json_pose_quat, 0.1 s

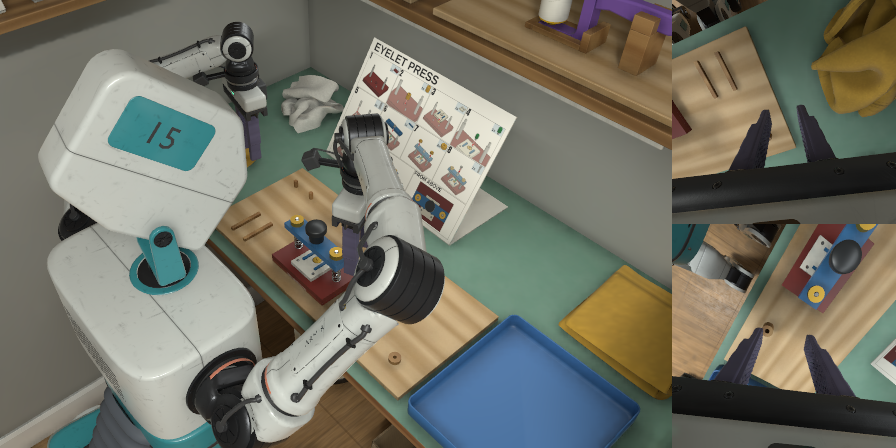R 383 -90 176, 0 1 -100, 91 41 0, 60. L 454 343 125, 1 0 -100, 21 98 0, 37. Base. Camera -177 -689 1031, 47 55 -69, 76 -65 -1
{"right": {"position": [0.383, -0.090, 0.176], "rotation": [0.003, -0.542, -0.840, -0.005], "gripper": 0.060}, "left": {"position": [0.454, 0.343, 0.125], "rotation": [0.003, 0.108, 0.994, -0.001], "gripper": 0.037}, "base": [0.000, 0.000, 0.000]}

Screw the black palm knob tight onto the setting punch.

{"right": {"position": [0.378, -0.135, 0.178], "rotation": [0.003, -0.542, -0.840, 0.000]}, "left": {"rotation": [0.003, 0.108, 0.994, 0.000]}}
